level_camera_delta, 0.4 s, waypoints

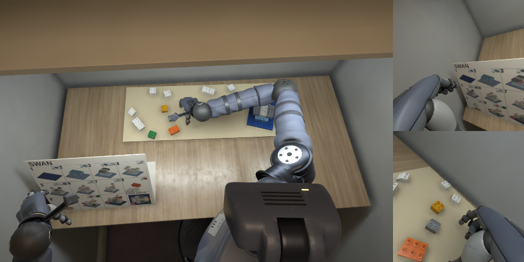R -39 1019 494, -14 99 -5, -33 0 94, 54, tips 15 0 125, 15 93 126, 6 44 74, -10 40 66, -21 39 60. L -402 758 59, 0 100 0, 74 0 -68, 96, tips 15 12 123, 21 -106 124, 4 -106 125, -13 -107 122, -28 -104 102. Camera 1098, 2 93 37, 100 -2 0

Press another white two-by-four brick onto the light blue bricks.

R354500481497473507499t500500500i500500500m500500500r500500500l500500499 L500500500500500500500
